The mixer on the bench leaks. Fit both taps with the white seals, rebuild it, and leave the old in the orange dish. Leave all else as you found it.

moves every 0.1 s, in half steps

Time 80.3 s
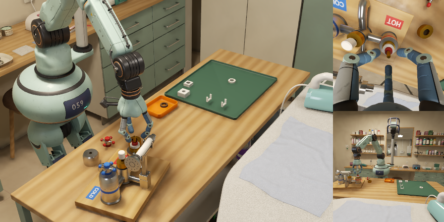C533 R468713544500600500559500580041t500472647i525514647m475514646e425603603

R499440504500486502500t500491500i507504500m493504501
R498460511502476500500
R497488525502472500500m496502500
R495512544500470500500
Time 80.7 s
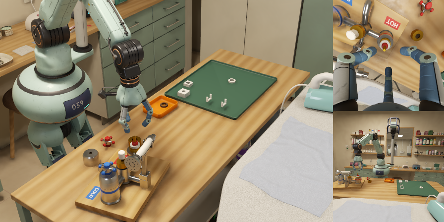C533 R468706548500600500544500590057t500463647i532518647m469518647e423598607

R494532565500462500500
R493542579500454500500
R492546584500452500500
R491550582500450500500
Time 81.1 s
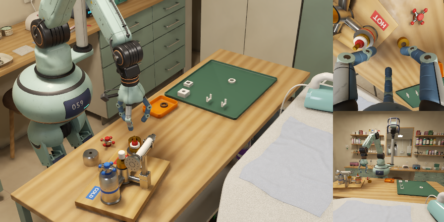C533 R466715565500600500511500599058t500463647i532518647m468518647e423594613

R492560575500446500500
R494570565500446500500
R496576546502448500500
R498578527502452500500
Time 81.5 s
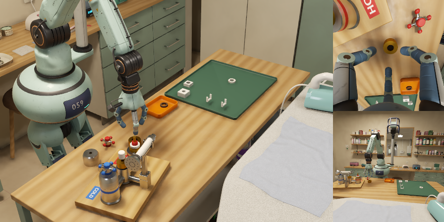C533 R465731578500600500471500596058t500463647i532518647m468518647e427596614

R499562513500466500500
R501540504500478500500
R500520502
R500506500500498500500
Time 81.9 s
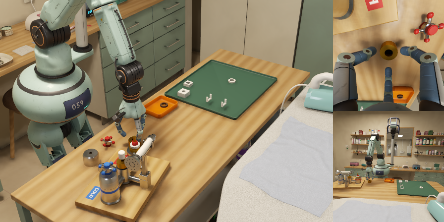C533 R465738579500600500458500591058t500463647i532518647m468518647e432601611

hold
hold
R500518502
R501536504
R502542502
